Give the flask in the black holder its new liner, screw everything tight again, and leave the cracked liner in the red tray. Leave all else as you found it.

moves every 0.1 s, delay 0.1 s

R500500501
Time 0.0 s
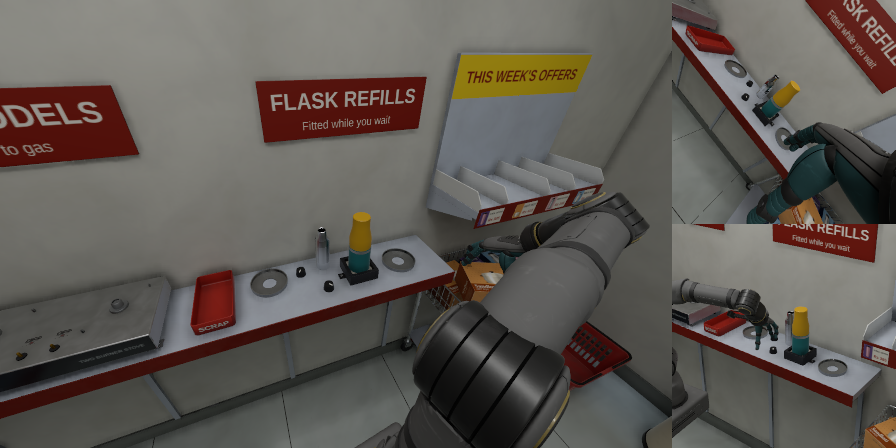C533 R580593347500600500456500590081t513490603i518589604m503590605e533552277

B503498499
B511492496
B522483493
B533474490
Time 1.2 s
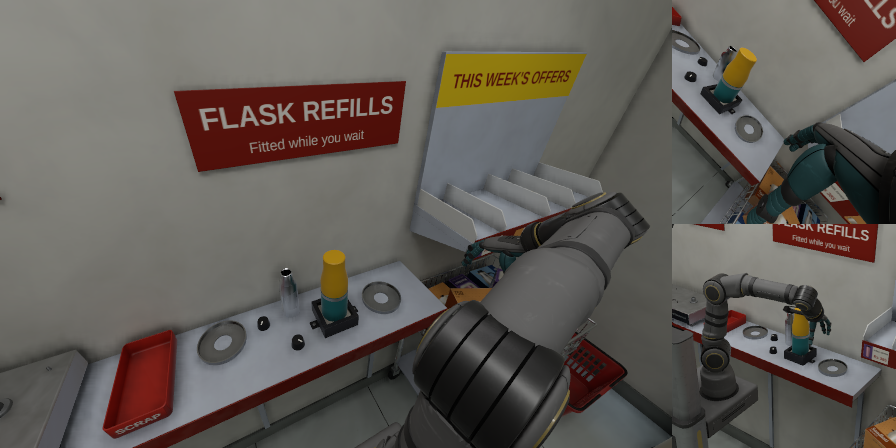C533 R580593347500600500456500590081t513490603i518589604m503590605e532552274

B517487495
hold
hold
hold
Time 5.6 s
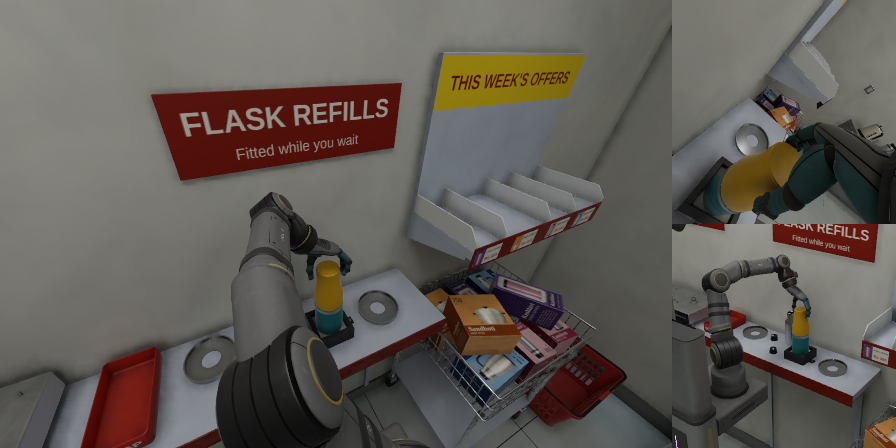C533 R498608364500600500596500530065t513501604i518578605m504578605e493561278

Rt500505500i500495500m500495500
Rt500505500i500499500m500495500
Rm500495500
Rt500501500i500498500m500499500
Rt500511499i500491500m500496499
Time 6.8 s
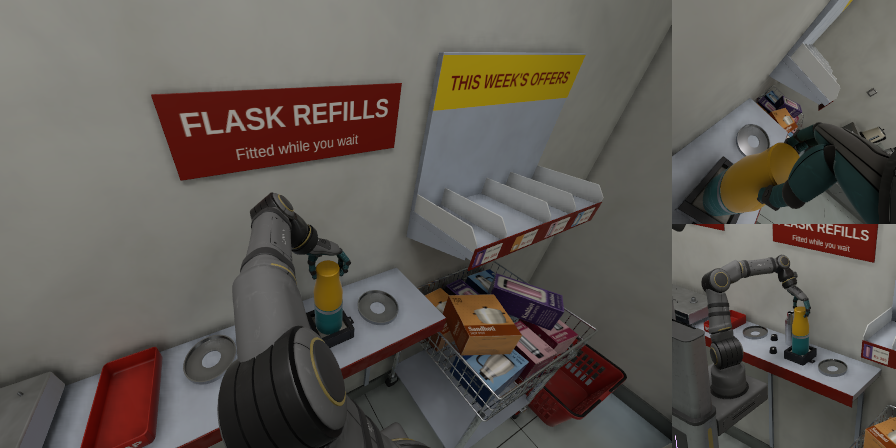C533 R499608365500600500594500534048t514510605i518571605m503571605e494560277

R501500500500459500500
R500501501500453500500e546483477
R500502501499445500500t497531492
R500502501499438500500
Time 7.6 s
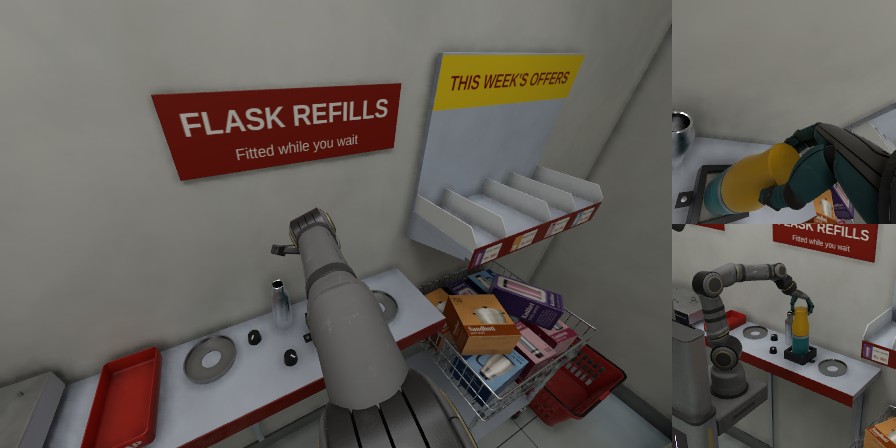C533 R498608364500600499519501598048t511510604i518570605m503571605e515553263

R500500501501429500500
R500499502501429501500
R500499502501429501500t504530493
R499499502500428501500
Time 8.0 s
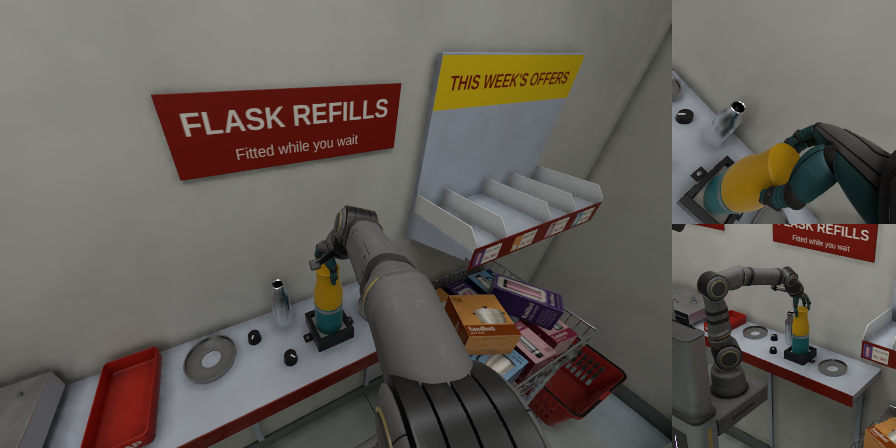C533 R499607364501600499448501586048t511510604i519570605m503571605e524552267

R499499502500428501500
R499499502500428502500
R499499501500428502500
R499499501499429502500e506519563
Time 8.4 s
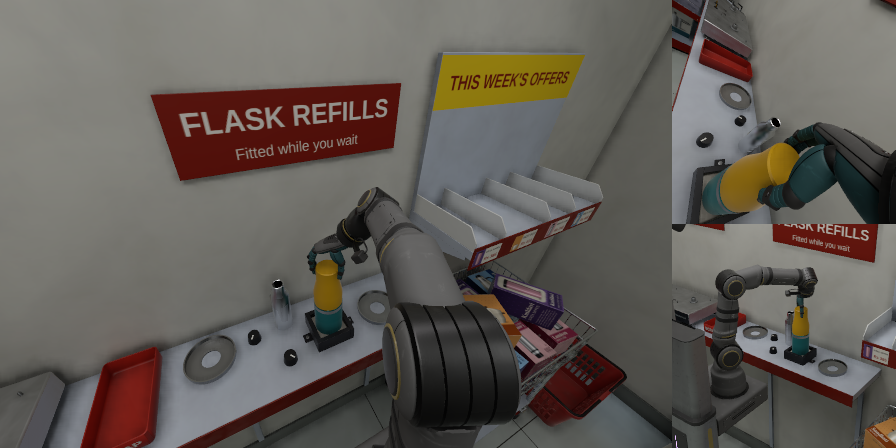C533 R499607365502600500404502529048t513509605i518570605m503570605e526552283

R499499500499435501500
R500499500499445501500
R500500500499461501500
R500500500499476501500
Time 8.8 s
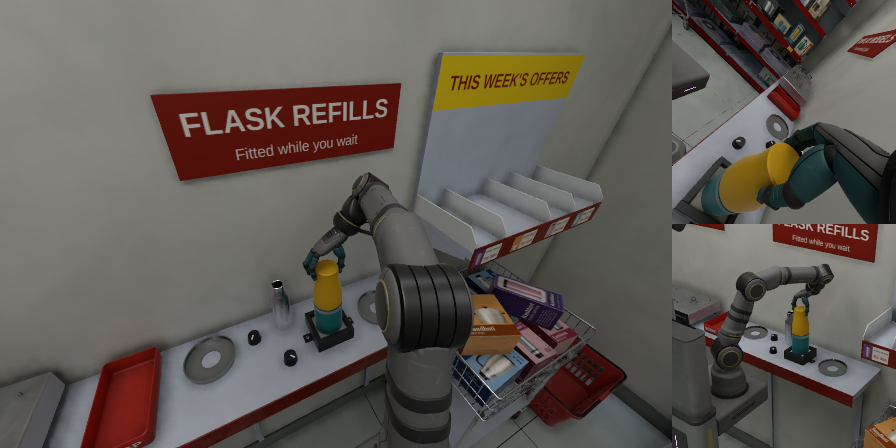C533 R498607365501600501408501461048t514509605i518570605m503570605e527558300

hold
hold
hold
hold
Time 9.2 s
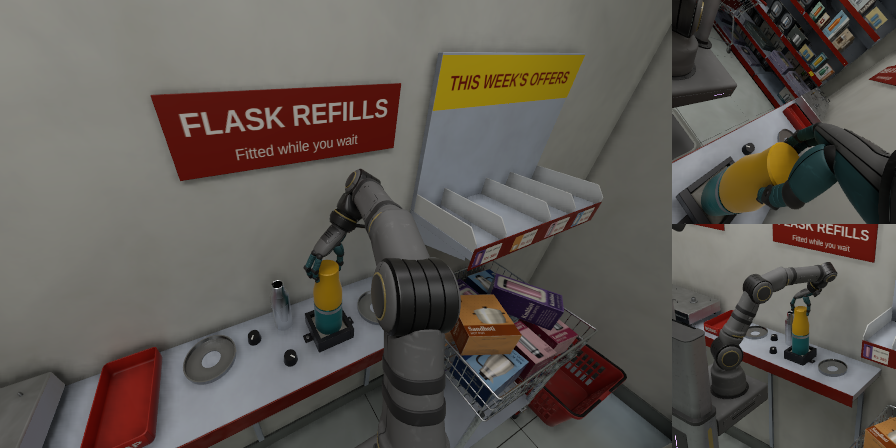C533 R499607365500600500418500443048t514509605i518570605m503570605e527560305

Rt500524496i499484498m501492499
Rt500508500i499495500m500497500
R499499500500501500500t500499500i500501500m500501500
R499499500500502500500t500499500
R499499500500505500500t500499500i500502500m500502500
R500499500500511500500t500499500i500503500m500503500
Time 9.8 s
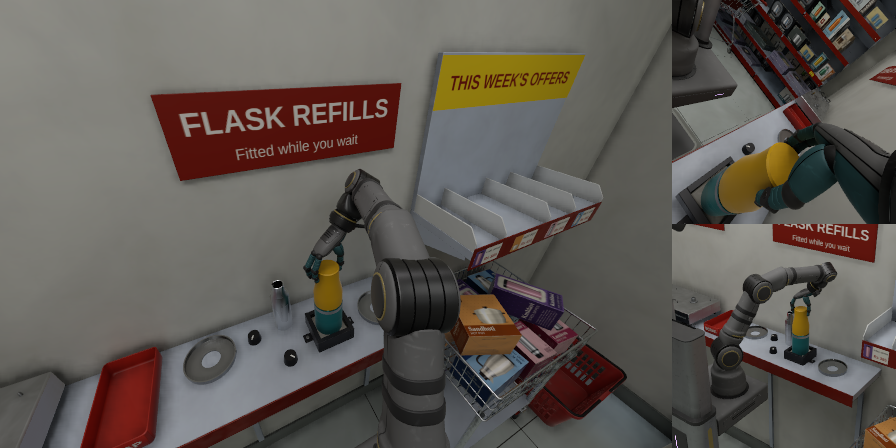C533 R498607365500600500418501443053t514506605i519572605m503571605e527560305

R500499500500523500500t500495500i500506500m500506500
R500499500500537500500t499492499i500507500m500507500
R500499500500553500500t499494500i499504500m500504500
R501499500500565501500t499498500i499501500
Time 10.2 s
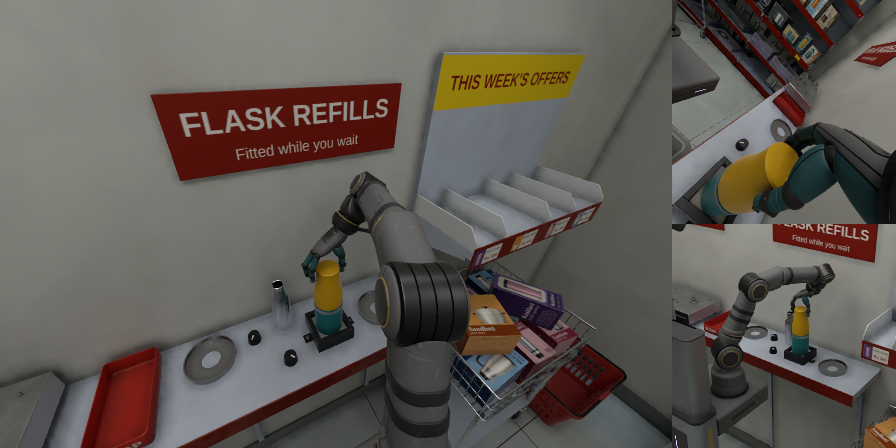C533 R498607364501600500406501465065t514500604i519578606m503577605e527558300

R501499500500572501500t499501500
R501499500500575501500
R501499500500576501500
R501499500500576500500
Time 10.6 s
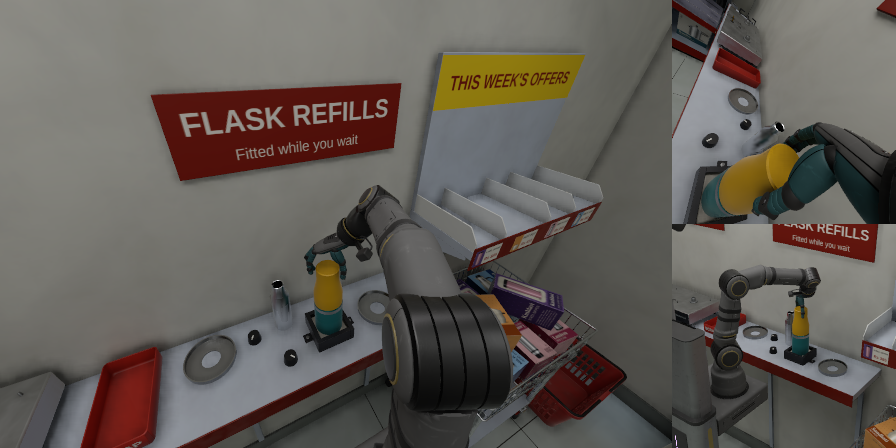C533 R498607364501600499407501537065t513500604i518578606m503578605e526552283

R501499501501576500500
R500499501501576500500
R499499501502577500500e474505470
R499499502502577500500
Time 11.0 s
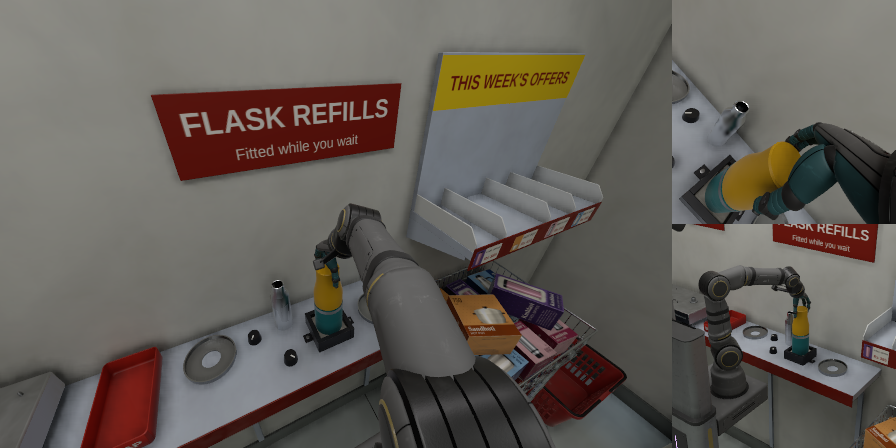C533 R499608364501600498461502592065t513500604i518578606m503578605e523552266

R499499502502577500500
R500500503502575500500
R500499503502564500500e489500527
R500499502502551499500
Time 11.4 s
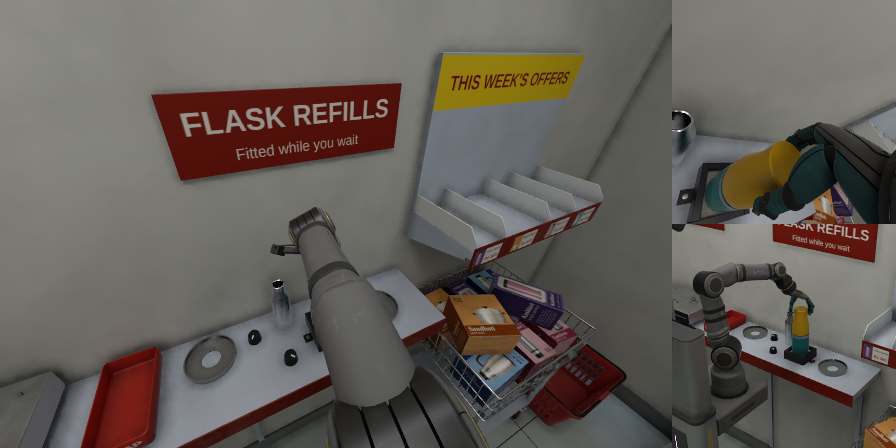C533 R499608364500600498538502593065t513500604i518578606m503578605e515553264

R500499501502539499500
R500498500501533500500e543499552
R500497501501532501500
R501497502501537501500
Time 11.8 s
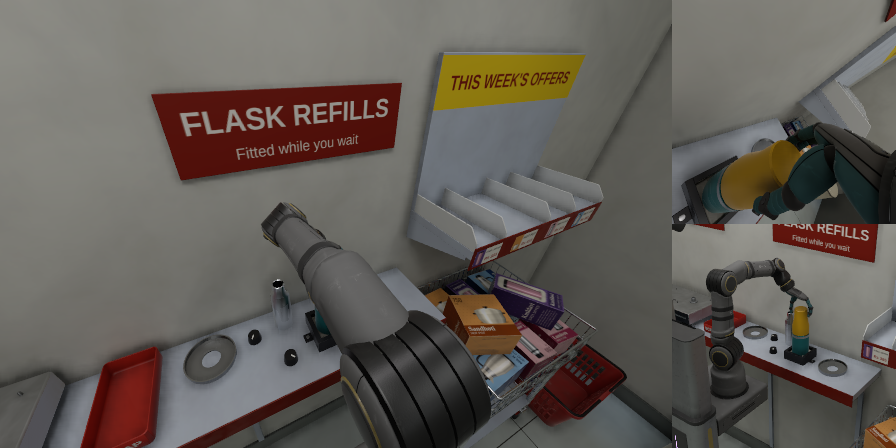C533 R499608364501600499573501568065t513500604i518578606m503578605e518552275

R501499502501542500500
R500502501500535498500
R499503501500523498500
R500501500
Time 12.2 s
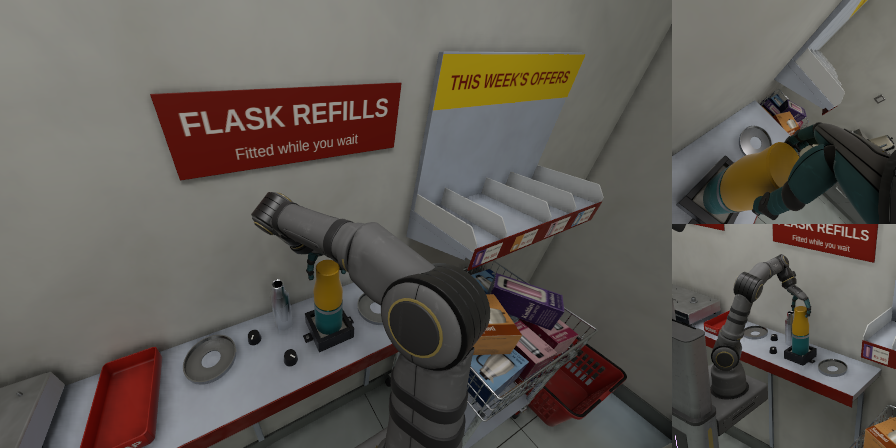C533 R499607364499600500594501535065t513500604i518578606m503578605e530556295

hold
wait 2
Rt500503500i500499500m500498500
Rt500505500i500496500m500495500
Rt500505500
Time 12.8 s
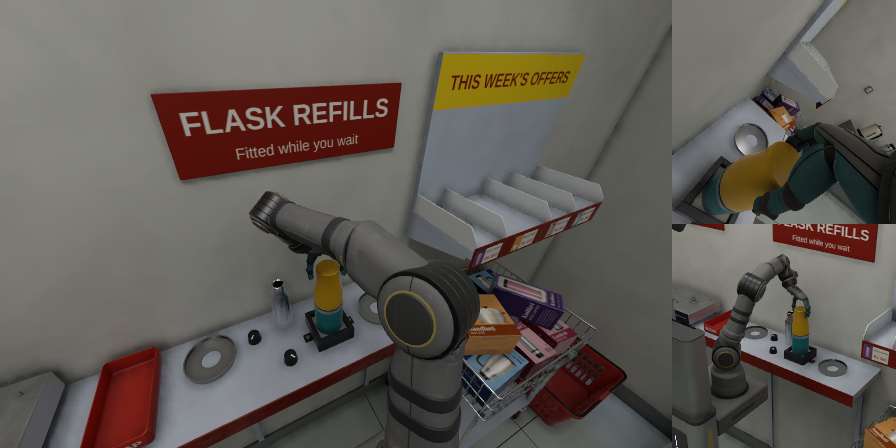C533 R499607364500600500596500529064t513501604i518578606m503578605e529557298

Rt500505500i500496500m500495500
Rt500505500i500496500m500495500
Rt500505500i500496500m500495500
Rt500505500i500496500m500501500
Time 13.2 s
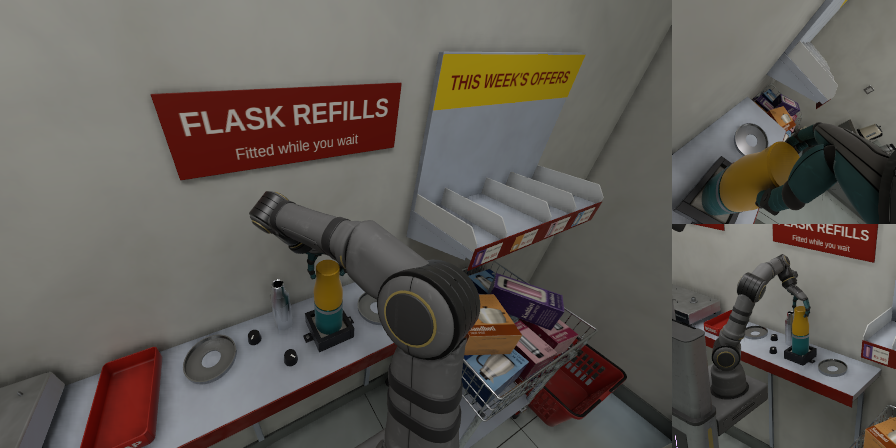C533 R499607364500600500596500530053t513507604i518573606m503572606e529557298

Rt500509500i500495500m500497499
Rt501521497i500488499m500493498
Rt502531494i499481498m500488498
R500500501500498500500
R500500501500485500500t502530493i499479497m501487498
R500499500500470500500
R500499499500460500500
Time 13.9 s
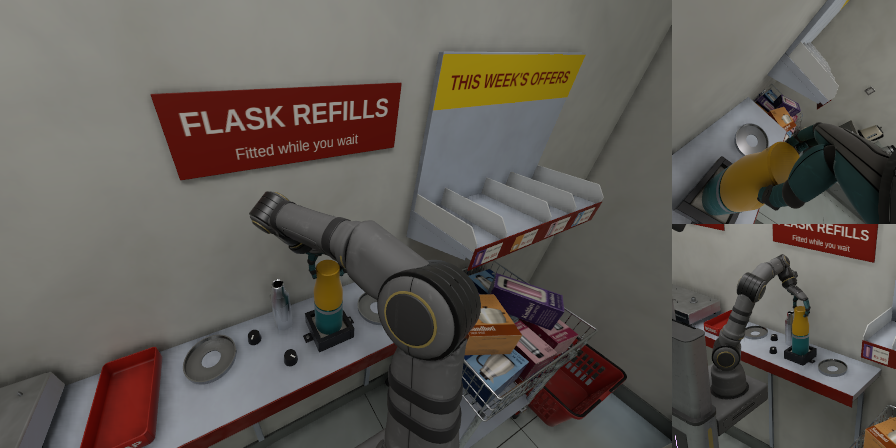C533 R499607364500600500595500532049t513510605i517571605m503571605e529556297

R500501499499457500500e454486422
R500501500500459499500
R500501502500459500500
R500500502501451501500
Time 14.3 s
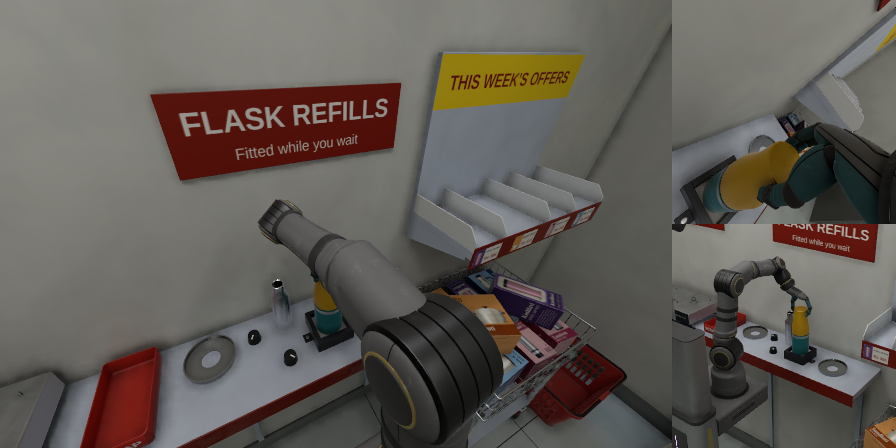C533 R498607364500600499573501568049t514510605i518572605m503571605e520552277

R500499502501439501500
R500499501501430501500
R500499501501426501500
R501500501501425501500
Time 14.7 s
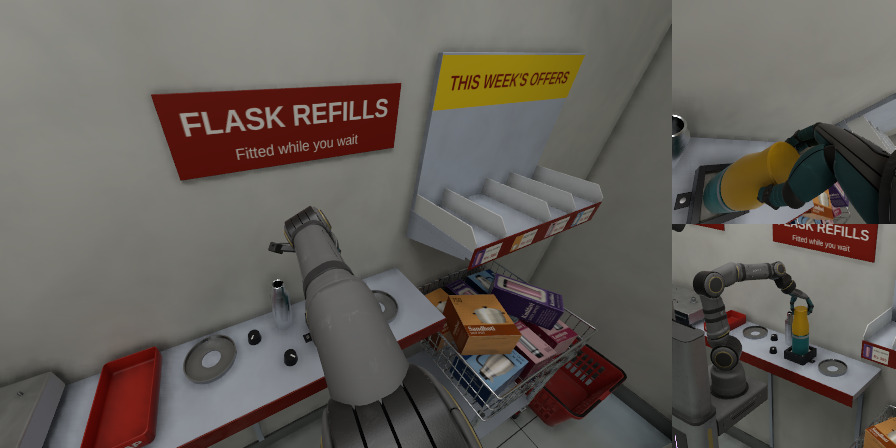C533 R498607364500600499525501597049t514510605i518571605m503571605e515553264

R501500502501425501500
R501500502501424501500t500530493
R500500502501423501500
R499500502501421501500
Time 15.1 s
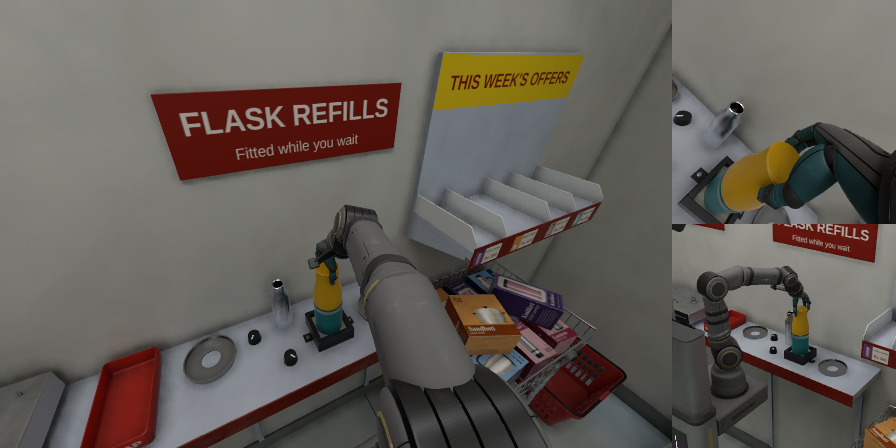C533 R499607364500600499450501587049t513510605i518571605m503571605e524552266

R499500502501420501500
R499500502501420501500
R499500501501420501500
R500500501500425501500
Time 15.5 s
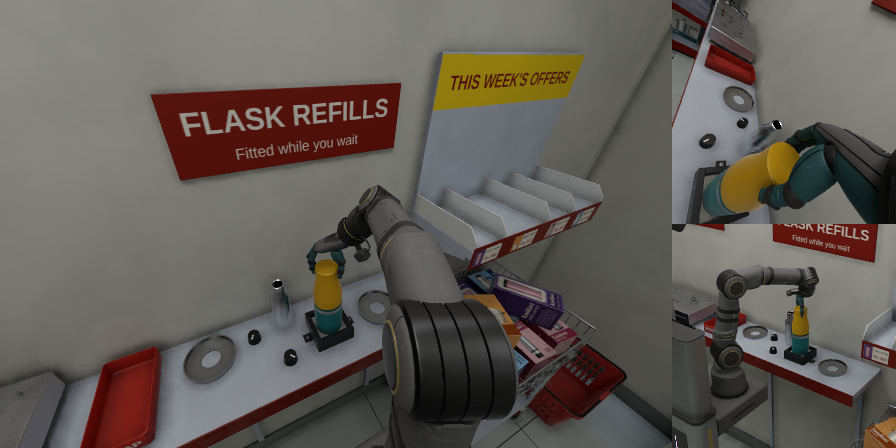C533 R499607364501600500403501523049t512510605i518571605m503571605e526552284

R500500500500432501500
R500497500499450501500
R500493500499469500500
R500490500t503530493
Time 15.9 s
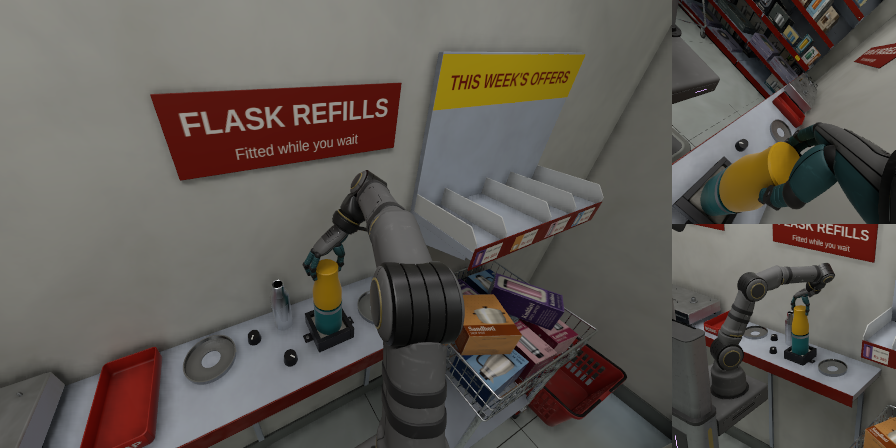C533 R499606364500600501412500453049t512510605i518571605m504571605e526558301

R501488500
R500490500
R500493500
hold
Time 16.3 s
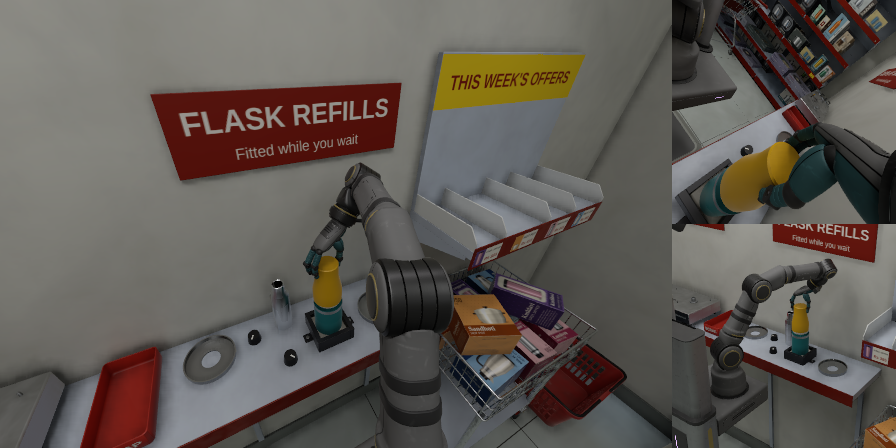C533 R499603364500600500419500442049t513510605i518571605m504571605e525560304

hold
hold
R500486500
R500473500
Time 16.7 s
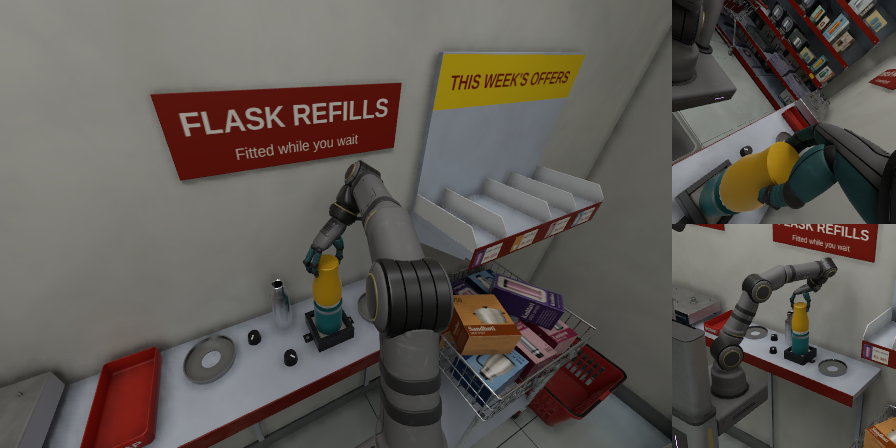C533 R499603364501600500419500442049t513510605i518571605m504571605e525560304

R500466500500501501500
R500467500
R501470500500502500500
R501472500500502500500
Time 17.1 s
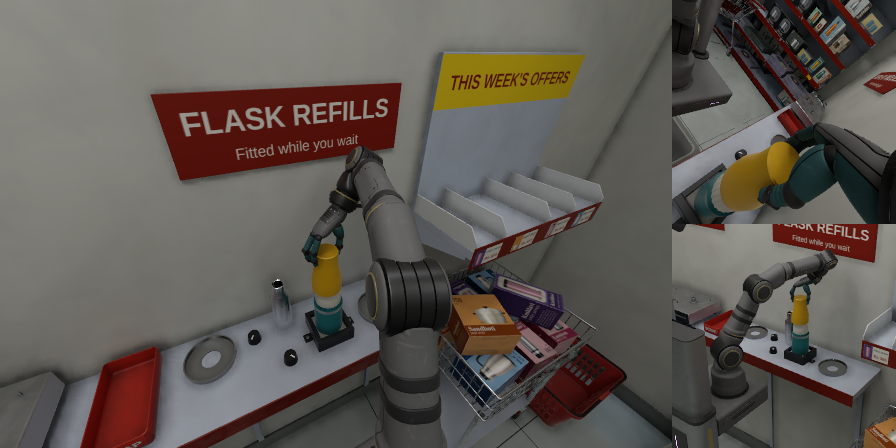C533 R498593364500600500418500442049t513510605i518571605m504571605e525561305

R500473500500503500500e505504507
R499474501499503500500e514507510
R493469496499509500500e516502503
R482462489500519500500e511492488
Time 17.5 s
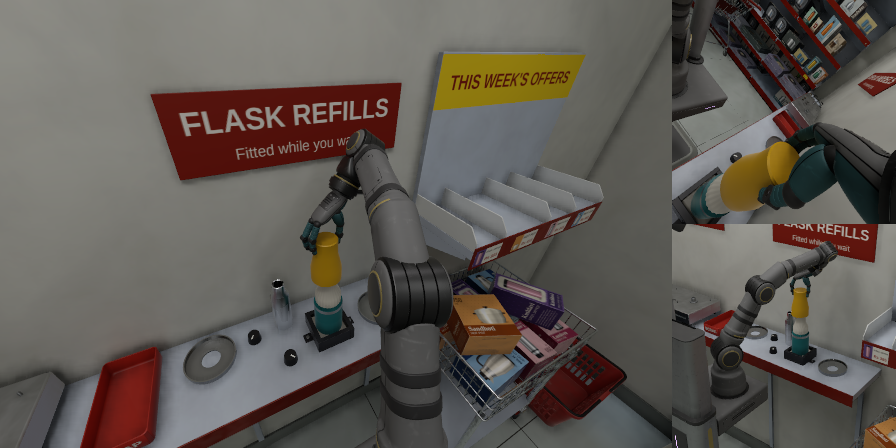C533 R498585364500600500417500445049t513510605i518571605m504571605e526562307

R465468478500528500500
R447485467500534500500
R436505461500537501500
R431520458500538501500
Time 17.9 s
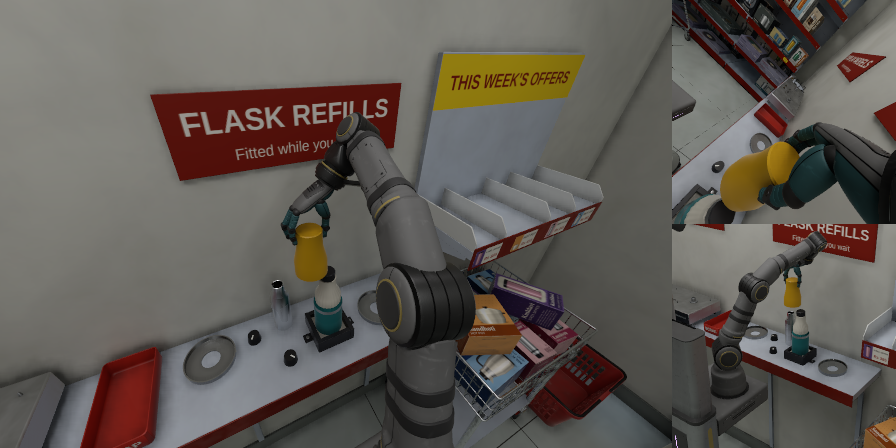C533 R488577358501600500405501469049t513510605i518571605m504571605e528558300

R432531458500538501500
R435540459500538500500
R443552464500538500500
R453563470500538500500
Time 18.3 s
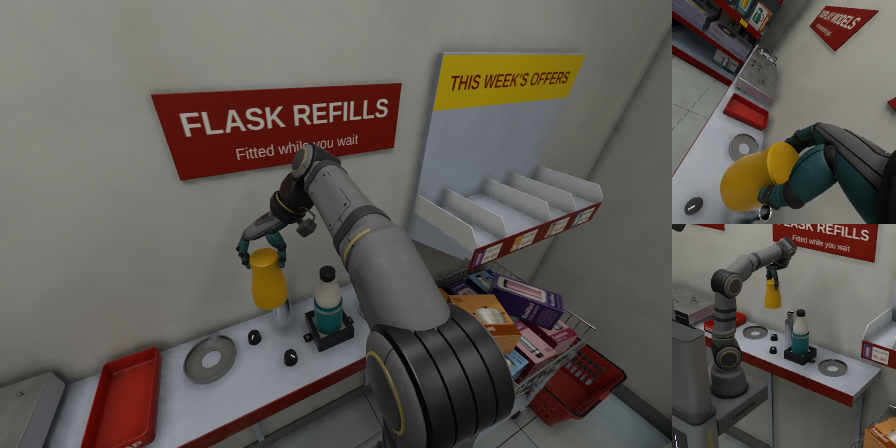C533 R467586345501600499400501508049t513510605i518571605m504571605e523552278

R467574479501538501500
R479581487501538501500
R490586494501536500500e490504478
R497587498500534500500
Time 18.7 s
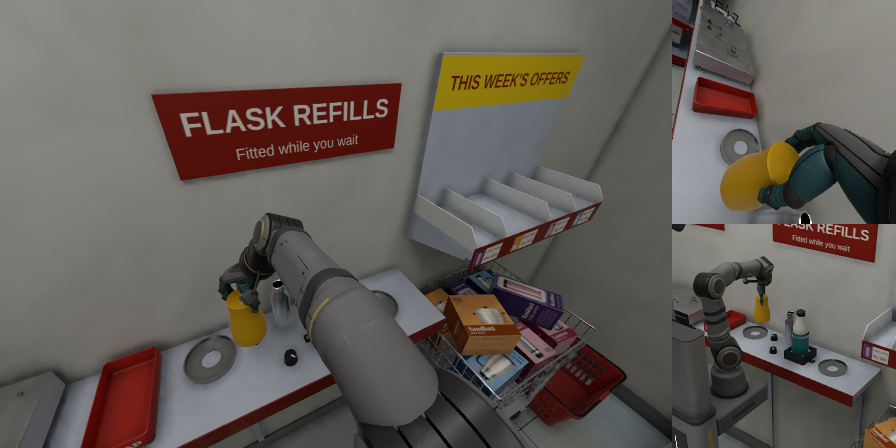C533 R456608338500600499411500546049t513510605i518571605m504571605e520552263

R501581500500527500500
R502570500
R502553500
R501536500t503530492m500487498
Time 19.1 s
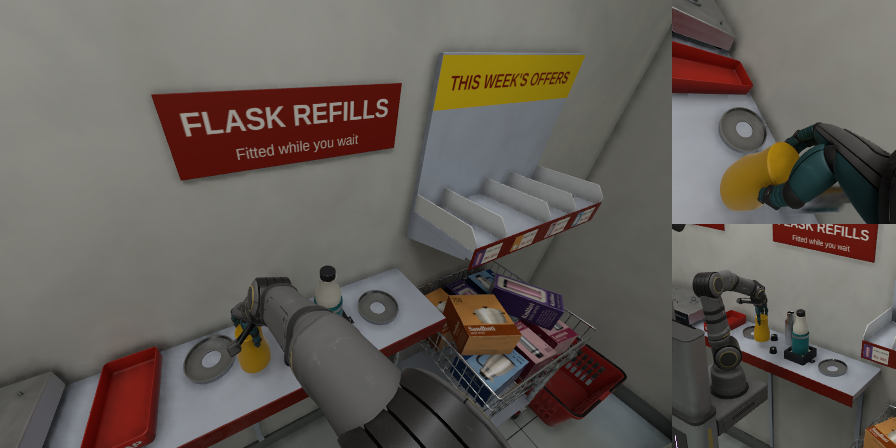C533 R456631338500600499427500568049t513510605i518571605m504571605e518552263

R501521500
R500511500
hold
hold
